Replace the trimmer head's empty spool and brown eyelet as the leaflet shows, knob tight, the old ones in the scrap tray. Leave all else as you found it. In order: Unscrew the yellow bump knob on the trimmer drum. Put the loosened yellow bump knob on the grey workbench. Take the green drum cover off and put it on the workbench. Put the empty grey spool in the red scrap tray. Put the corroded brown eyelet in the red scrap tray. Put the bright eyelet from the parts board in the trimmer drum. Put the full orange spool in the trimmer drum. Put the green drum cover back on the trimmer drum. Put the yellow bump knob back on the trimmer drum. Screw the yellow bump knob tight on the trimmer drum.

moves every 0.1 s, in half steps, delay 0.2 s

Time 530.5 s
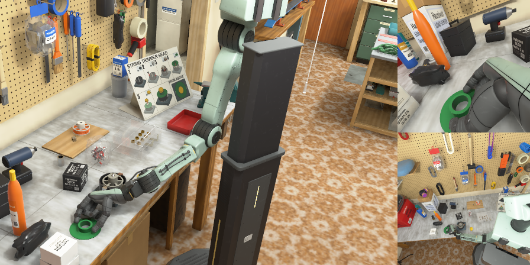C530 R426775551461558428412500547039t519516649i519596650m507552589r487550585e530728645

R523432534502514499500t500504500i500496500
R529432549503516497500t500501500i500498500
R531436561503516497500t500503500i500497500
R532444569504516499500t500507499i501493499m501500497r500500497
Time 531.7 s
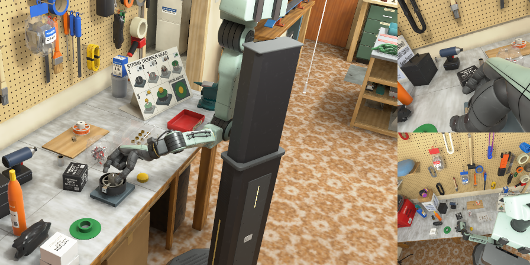C530 R444747591444564448432500573034t519519649i519593650m508553589r487548580e548732668

R504512522502508499500
R500504506502504499500
hold
R500500500
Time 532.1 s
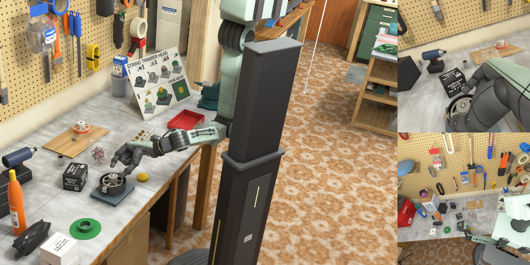C530 R447750601441566454439500579034t519519649i519593650m508553590r487548580e552732673

hold
hold
R492508503
R483522506
R479530508t500501500i500499500
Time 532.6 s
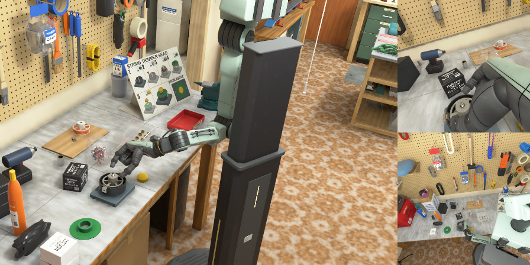C530 R447750601441567455439500579034t519519649i519593650m508553590r487548580e552732672

R483530506
R491528503t500502500
R498526501t500506500i500494500m500500499r500501499
R501518502t500501500i500498500m501500500r500501500
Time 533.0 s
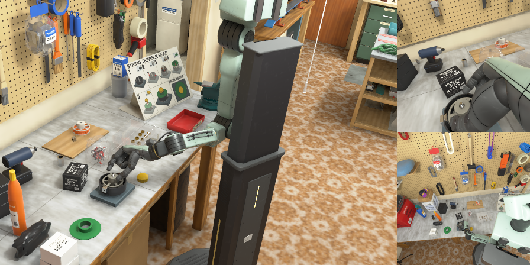C530 R443756602441567455439500579033t519520649i519592650m508552590r487548580e552732672

Rt500504500i500496500m500500499
Rt500498500i500502500m500500501
Rt500501500i500498500
Rt500504500i500495500
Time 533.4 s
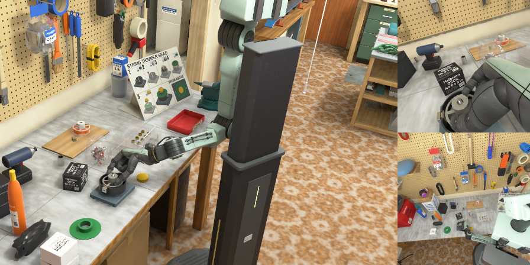C530 R443760603441567455439500579028t519524649i520589650m508552589r487549580e552732672

Rt500508500i500491500
Rt500510500i500495500
Rt500504500i501495500
Rt500499500i500498500
Rt501506498i501491498m500500498r500500498
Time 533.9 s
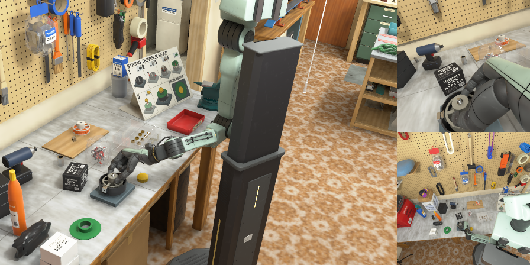C530 R443760603441567455439500579019t520530649i520583650m508552590r487549580e552732672

Rt501514496i502485496m500499496r500500496
Rt502519495i503482495
Rm500500496r500500497
Ri502482495m500500496r500500497
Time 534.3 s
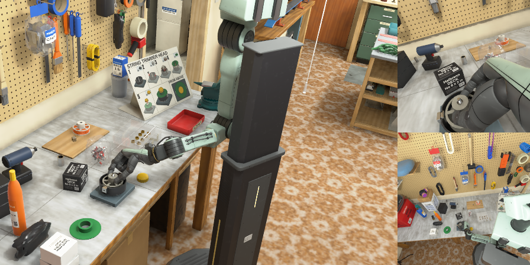C530 R443760603441567455439500579017t520530648i520580650m508552588r487549578e552732672

Rt501515496i502485496m500500496r500500497
R500498500t501509498i501491498m500500496r500500497
R500486500t500507499i501493499m500500496r500501497
R500474500m500500496r500501497
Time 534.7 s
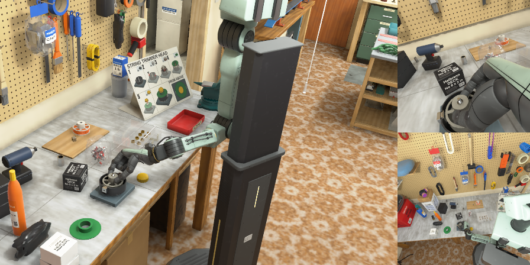C530 R443760603441567455439500579016t520531648i520580650m508552583r487549574e552732672

R500472500m500501497r500501497
R500470500t501508498i501492498m500501498r500501497
R500462500
R500456500m500501499r500501499
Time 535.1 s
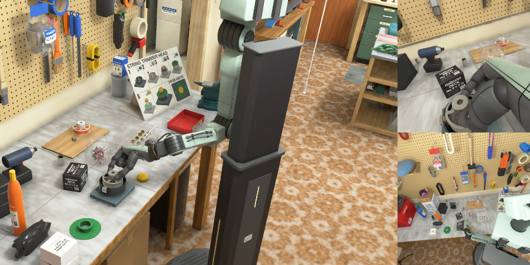C530 R443755603441567455439500579017t519530649i520580650m508552578r487550570e552732672

R500456500
R500460500
R500476500
R500492500
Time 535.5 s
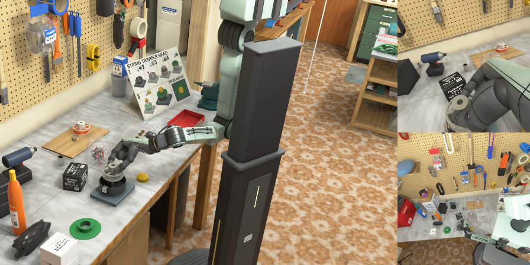C530 R443746603441567455439500579018t520530648i520580650m508554576r487551568e551732670

hold
hold
R497476514500508500500
R493452533500518500500
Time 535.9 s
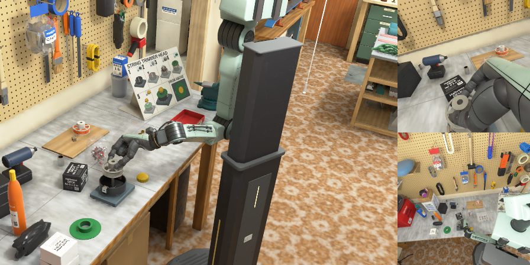C530 R443743603441567455439500579018t520530648i520580650m508554576r487551568e550732670

R491438550501524502500t501511498i501491498
R489432564501528502500t501513497i501489497
R491432574500532500500t501514497i502487497
R494440581500534500500t501516496i502485496
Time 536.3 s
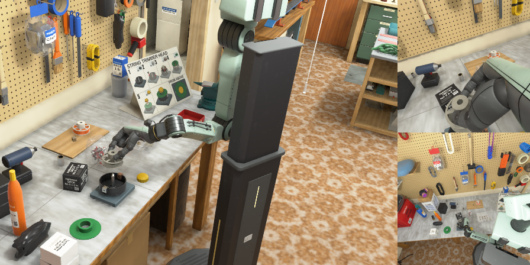C530 R441735609436566461448500586018t520530648i520580650m508554576r487551568e548732667

R498450586500534500500t502518496i503483496
R502458591502534499500t502519495i503482495
R503464595502532499500
R506472596501532502500
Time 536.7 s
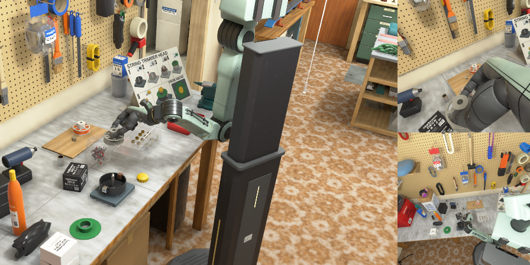C530 R440720630428566480473500596017t520531648i521580650m508554576r487551568e544732663

R508478597501534502500
R513484598502534499500
R515490599502532499500
R518496600503532501500
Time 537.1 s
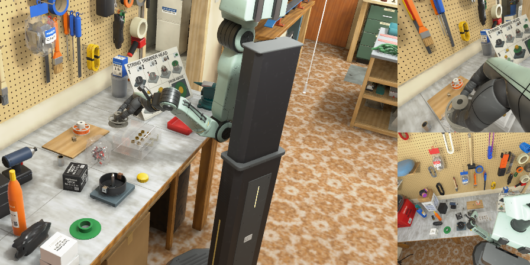C530 R441715649425566495494500600016t520531648i521580650m508554576r487551568e544732664

R520500601503532501500
R522504601502532499500
R523508598500532500500
R527512597501532502500
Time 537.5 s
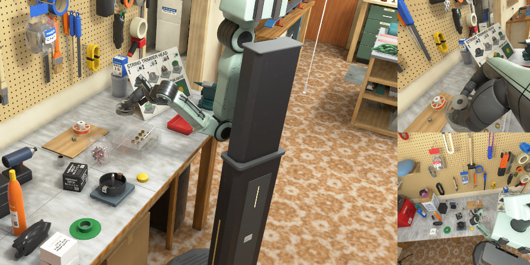C530 R446714672426566513516500599016t520531648i521580650m508554576r487551568e546732666

R531516595503532501500
R533520594502532499500
R535522594502534499500
R538524591502532499500
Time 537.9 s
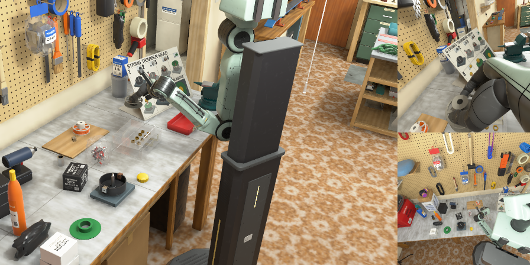C530 R452716694430566529538500592016t520531648i521580650m508554576r487551568e550732667

R541528587502532499500
R543530587502534499500
R546534583502534499500
R549536580502532499500
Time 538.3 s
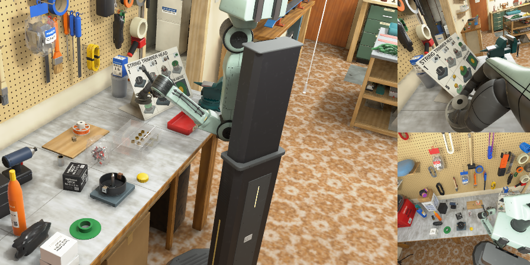C530 R461722714439566544559500581016t520531648i521580650m508554576r487551568e553732667

R552538577502532499500
R556540575502534499500
R560542570502536499500
R562544564500536500500
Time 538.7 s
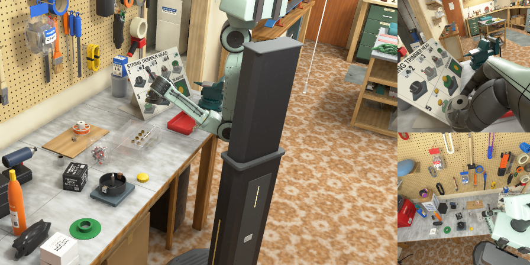C530 R472729733452566558576499565016t520531648i521580650m508554576r487551568e555732666

R565548561500534500500
R570548555502534499500
R573548548501536497500
R575550542499536498500
